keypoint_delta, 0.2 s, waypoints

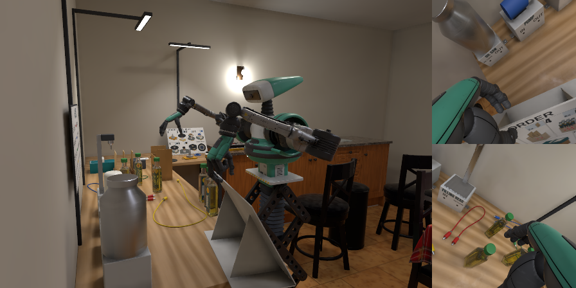R -261 189 1676, -1 100 0, -96 -1 -28, 96, tips 15 -12 123, 21 106 124, 4 106 125, -13 107 122, -28 104 102. L 34 244 939, 36 92 16, 84 -40 36, 32, tips 15 -24 125, 24 -70 125, 7 -70 125, -10 -41 66, -21 -39 59. Base. Camera 547, 0 15 99, 100 -1 0

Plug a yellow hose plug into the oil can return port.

R500500500 L487515507487508503478503496t500500499i500500500m500500500r500500500l500500500 B500500500
